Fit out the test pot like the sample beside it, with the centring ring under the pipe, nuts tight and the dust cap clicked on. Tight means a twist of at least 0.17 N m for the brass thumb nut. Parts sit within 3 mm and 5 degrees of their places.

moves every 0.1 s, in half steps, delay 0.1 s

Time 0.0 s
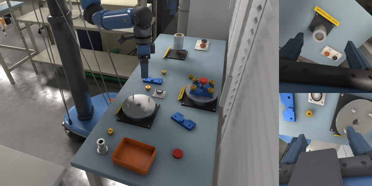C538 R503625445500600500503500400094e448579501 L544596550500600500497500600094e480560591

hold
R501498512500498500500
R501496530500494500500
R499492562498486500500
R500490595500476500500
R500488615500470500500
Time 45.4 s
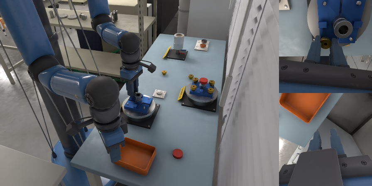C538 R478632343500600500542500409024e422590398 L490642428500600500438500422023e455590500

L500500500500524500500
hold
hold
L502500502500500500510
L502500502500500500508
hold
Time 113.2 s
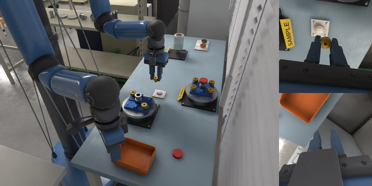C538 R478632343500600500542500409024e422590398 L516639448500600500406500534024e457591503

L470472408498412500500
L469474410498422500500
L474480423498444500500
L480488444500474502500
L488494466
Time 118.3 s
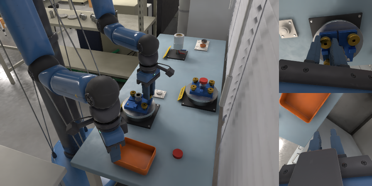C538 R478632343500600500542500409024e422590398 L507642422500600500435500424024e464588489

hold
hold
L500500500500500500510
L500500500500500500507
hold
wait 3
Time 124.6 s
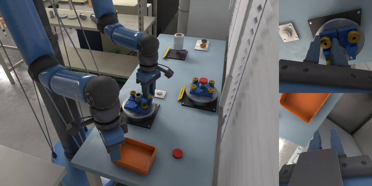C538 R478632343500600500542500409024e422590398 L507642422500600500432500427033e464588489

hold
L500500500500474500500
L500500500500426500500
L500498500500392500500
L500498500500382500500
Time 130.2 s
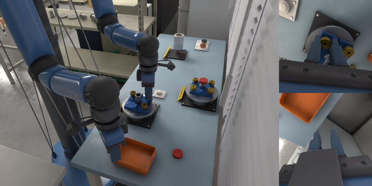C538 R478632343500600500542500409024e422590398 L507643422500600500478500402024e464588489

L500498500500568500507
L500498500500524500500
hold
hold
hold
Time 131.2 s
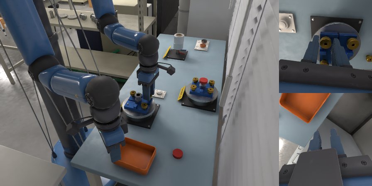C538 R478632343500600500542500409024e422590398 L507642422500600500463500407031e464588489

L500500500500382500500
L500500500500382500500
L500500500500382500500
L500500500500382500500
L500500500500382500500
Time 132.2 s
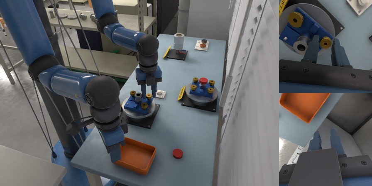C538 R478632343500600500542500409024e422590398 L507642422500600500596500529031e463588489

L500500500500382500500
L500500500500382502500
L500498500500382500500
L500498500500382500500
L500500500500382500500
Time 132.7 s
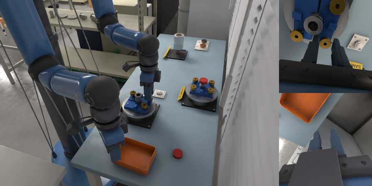C538 R478632343500600500542500409024e422590398 L507642422500600500516500599031e464588489

L500500500500382500500
L500500500500382500500
L500498500498390500469
L500498500498432500500
L500500500500476500500
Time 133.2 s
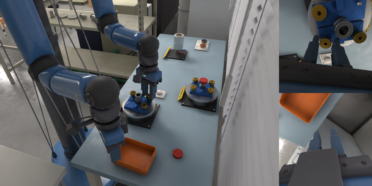C538 R478632343500600500542500409024e422590398 L507642422500600500419500559031e464588489

hold
hold
L500500500
L500500500500508500500
L500500500500550500500
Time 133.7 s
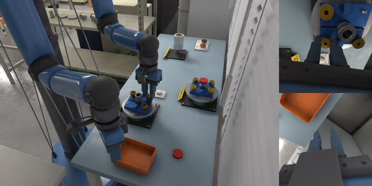C538 R478632343500600500542500409024e422590398 L507642422500600500413500550023e464588489

L500500500500594500500
L500500500500614500500
L500500500500618500500
L500500500500618500500
L500500500500618500500
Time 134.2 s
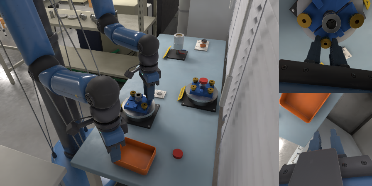C538 R478632343500600500542500409024e422590398 L507642422500600500477500597023e464588489

L500500502500618498500
L500500502500618498500
L500500502500618500500
L500500502500618500500
L500500502500618500500
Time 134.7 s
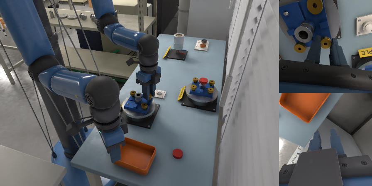C538 R478632343500600500542500409024e422590398 L507642422500600499578500562023e463588489

L500500502500618498500
L500500502500618498500
L500500502500618498500
L500500502500618498500
L500500502500618498500
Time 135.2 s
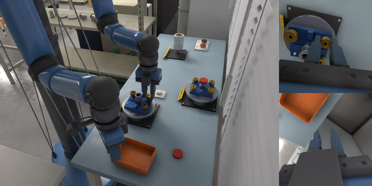C538 R478632343500600500542500409024e422590398 L507642422500600499590500457023e463588489

L500500502500618498500
L500500502500618498500
L500500502500618498500
L500500502500618500500
L500500500500620500500
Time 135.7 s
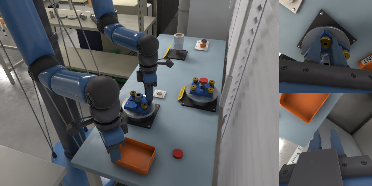C538 R478632343500600500542500409024e422590398 L507642422500600500501500400023e463588489

L500500500500610500500
L500500500500568500500
L500500500500524500500
hold
hold
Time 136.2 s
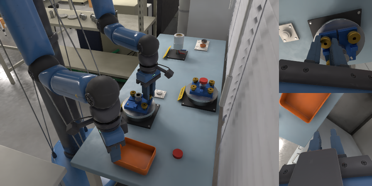C538 R478632343500600500542500409024e422590398 L507642422500600500431500427023e464588489

L500500500500500500510
L500500500500500500508
hold
hold
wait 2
L500500500500492500500
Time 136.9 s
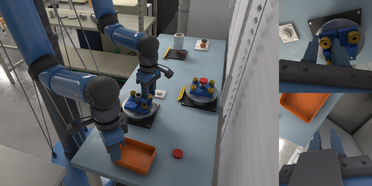C538 R478632343500600500542500409024e422590398 L507643422500600500431500427031e464588489

L500500500500450500500
L500500500500406500500
L500498500500388500500
L500498502500382500500
L500500502500382500500
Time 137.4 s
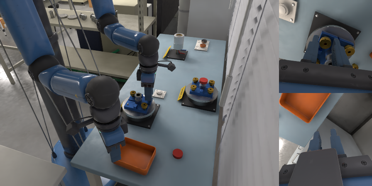C538 R478632343500600500542500409024e422590398 L507642422500600500494500400031e464588489

L500500500500382500500
L500500500500384500500
L500500500500384500500
L500500500500382500500
L500500500500382500500
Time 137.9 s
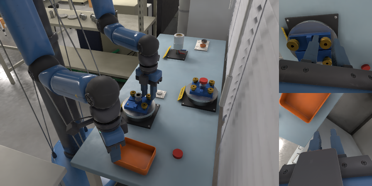C538 R478632343500600500542500409024e422590398 L507643422500600500587500451031e463588489

L500498500500384500500
L500498500500384500500
L500500500500382502500
L500500500500382502500
L500500500500384500500
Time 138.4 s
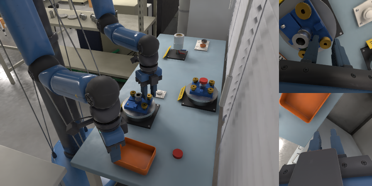C538 R478632343500600500542500409024e422590398 L507643422500600500582500557031e464588489

L500500500500384500500
L498500500500384500500
L500498500500382500500
L500498502500382500500
L500500502498384500500
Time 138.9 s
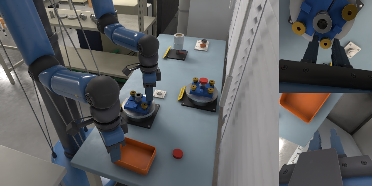C538 R478632343500600500542500409024e422590398 L507642422500600500485500599031e464588489

L500500500500384500500
L500500500500382500500
L500500500500382500500
L498500500500382500500
L500498500500384500500
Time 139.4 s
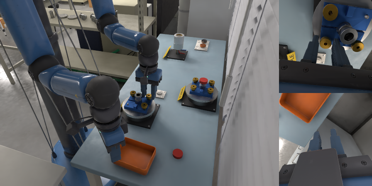C538 R478632343500600500542500409024e422590398 L507643422500600500405500530031e464588489

L500498500498392500469
L500500500498432500500
L500500500500476500500
hold
hold
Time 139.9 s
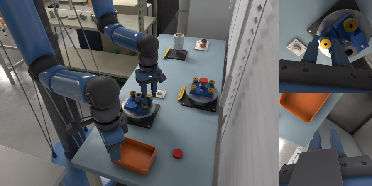C538 R478632343500600500542500409024e422590398 L507643422500600500405500467025e463588489

hold
L500500502500508500500
L500500502500550500500
L500500502500592500500
L500500500500610500500
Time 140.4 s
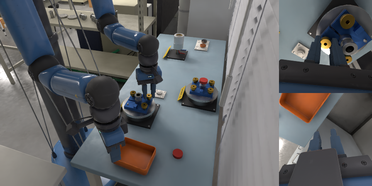C538 R478632343500600500542500409024e422590398 L507643422500600500400500493023e463588489

L500500500500614500500
L500500500500614500500
L500500502500614498500
L500500502500616498500
L500500502500616500500
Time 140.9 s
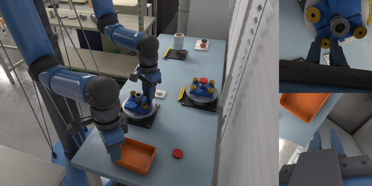C538 R478632343500600500542500409024e422590398 L507643422500600500447500585023e464588489

L500500500500614500500
L500500500500616500500
L500500500500614500500
L500500500500614498500
L500500500500616498500
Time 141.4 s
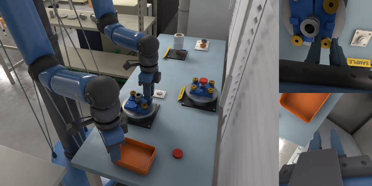C538 R478632343500600500542500409024e422590398 L507643422500600500551500586023e464588489

L500500500500616500500
L500500500500614500500
L500500500500614500500
L500500500500616498500
L500500500500616498500
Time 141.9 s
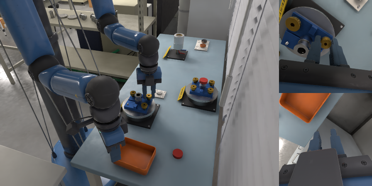C538 R478632343500600500542500409024e422590398 L507643422500600500600500494023e464588489

L500500500500614500500
L500500500500614500500
L500500500500616498500
L500500500500616498500
L500500500500616500500
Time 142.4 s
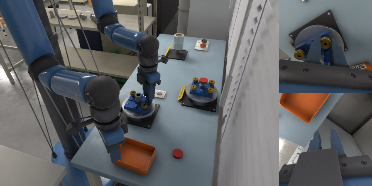C538 R478632343500600500542500409024e422590398 L507643422500600500541500409023e464588489

L500500500500616500500
L500500500500618500500
L500500500500608500500
L500500502500568500500
hold
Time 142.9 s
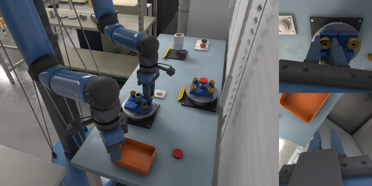C538 R478632343500600500542500409024e422590398 L507643422500600500444500417024e464588489

hold
L500500500500502500500
hold
hold
L500500502500512500500
L500500502500522500500
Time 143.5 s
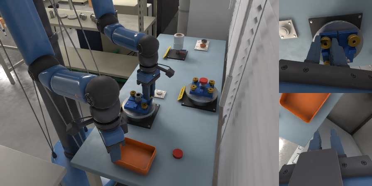C538 R478632343500600500542500409024e422590398 L507643422500600500440500420023e464588489

L500500500500516500500
hold
hold
L500500500500500500510
L500500500500500500508
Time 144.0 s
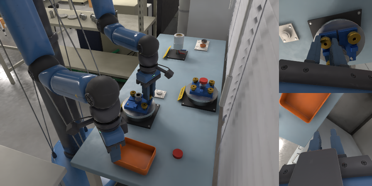C538 R478632343500600500542500409024e422590398 L507643422500600500432500427023e464588489

hold
hold
hold
hold
R500500502500500500518 L500496502
R496506518500494500500 L500484502
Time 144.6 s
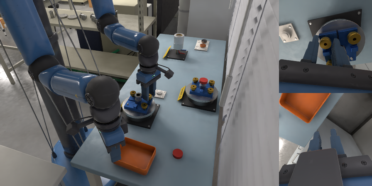C538 R478632343500600500542500409024e422590398 L507643422500600500432500427031e464588489

R490512539500482500500 L502472504
R484522571500452500500 L515468526500492500500
R478530596500422500500 L533474552500480500500
R473536616500402500500 L548480578500468500500
R473540622500392500500 L560484597500458500500
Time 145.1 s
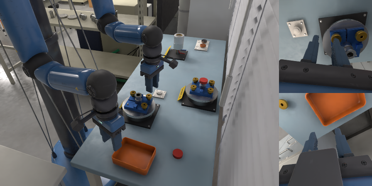C538 R474638361500600500578500437042e413591407 L512636430500600500440500420031e464588492

R473542618500392500500 L565488606500450500500
R477538604502402500500 L567490606500448500500
R484532575502430500500 L567492606502448500500
R489524545502462498500 L569494606502448500500
R496512522502486498500 L569494604502446500500
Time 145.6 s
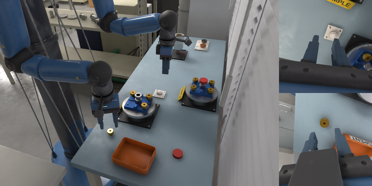C538 R468648388500600499599500516042e394589416 L530633459499600499483499401031e464590500

L567494604502448498500
R502500502500500500500 L564498599502454498500
R500500500 L557500589500460500500
L543502565500472500500
L528504539502484498500
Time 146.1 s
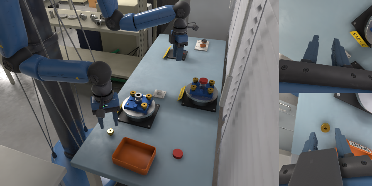C538 R467649390500600500598500519042e392589416 L547632485499600499526499403031e470589504

L512502517
hold
L500498500
hold
hold
R500510500
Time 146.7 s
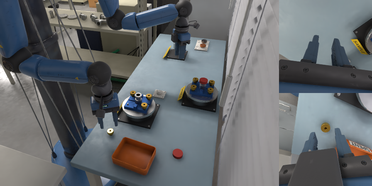C538 R467649389500600500598500519042e392589416 L549633488500600500530500405031e472588505

R500522500
R500534500
R500542500
R500536500 L500500500
R500522500
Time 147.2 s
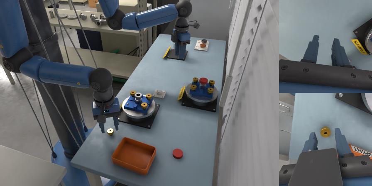C538 R467656389500600500598500519042e392589416 L549633488500600500530500405031e472588505

R500510500
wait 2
R500498500500500500460
R500498500500500500460
R500500500500500500460
hold
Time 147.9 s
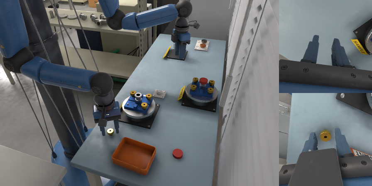C538 R468659389500600500598500519042e393589416 L549633488500600500530500405031e472588505

hold
R500498500500500500467
hold
hold
R500498502
R502484504500498500500
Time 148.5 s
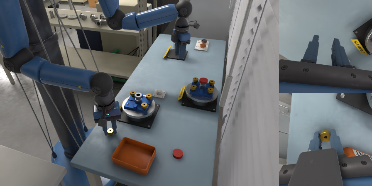C538 R468659389500600500598500519023e393589416 L549633488500600500530500405031e472588505

R505468509500490500500
R517452526500460500500
R531440546500428500500
R544432561500406500500
R549432570502396502500
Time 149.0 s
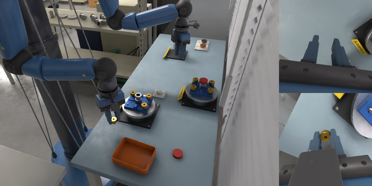C538 R473647397501600499584500555023e393590413 L549633488500600500530500405031e472588505

R549438570502398502500
R545446565502410500500
R535462552500438500500
R522478535500468500500
R510490515502488500500
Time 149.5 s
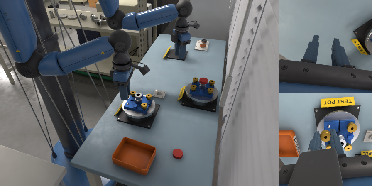C538 R484633413500600499521501598023e405591410 L549633488500600500530500405031e472588505

R504496504
R500500500500500500500
hold
R498502500
R498516500
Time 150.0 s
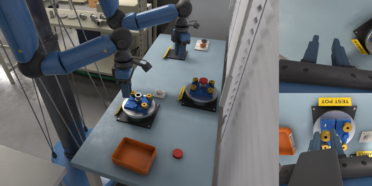C538 R485632415500600500518500598023e407591410 L549633488500600500530500405031e472588505

R498530500
R500536500
R500534500
R500526500
R500514500
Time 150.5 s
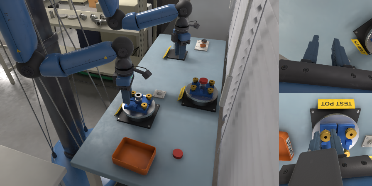C538 R485641415500600500518500598023e406591409 L549633488500600500530500405031e472588505

R500506500
R500502500500508500500
R500504500500548500500
R500504500500594500500
R500504500500614500500
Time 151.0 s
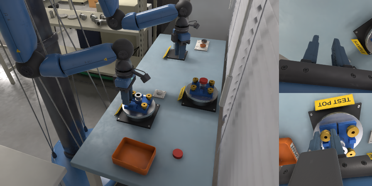C538 R485642414500600500542500591023e406591409 L549633488500600500530500405031e472588505

R500502500500618498500
R500502500500618498500
R500502500502618500500
R500502500502618500500
R500502500500618500500
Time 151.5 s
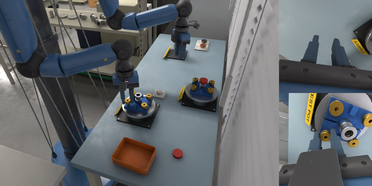C538 R485642414500600500600500503023e406591409 L549633488500600500530500405031e472588505

R500502500500618500500
R500502500500618500500
R500502500500620500500
R500502500500620498500
R500502500500618498500
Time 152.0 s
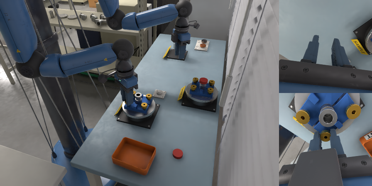C538 R485642414500600500546500411023e406591410 L549633488500600500530500405031e472588505

R500502500500618500500
R500502500500618500500
R500502500500618500500
R500502500502618500500
R500502500502620500500
